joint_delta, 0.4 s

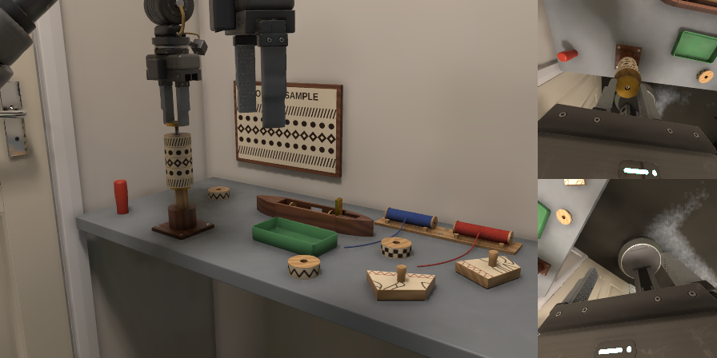R joints 153 -14 -131 87 -26 62 -154, 453 62 299, 0 0 -100, 0 -100 0, 110. L joints 134 3 103 103 63 39 11, 403 555 225, 0 0 -100, 52 -85 0, 36. Torso joints 597. Base. Camera 330 -474 366, 23 94 -25, 97 -24 -2

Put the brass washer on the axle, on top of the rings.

L492500502506498489495490 B500500500
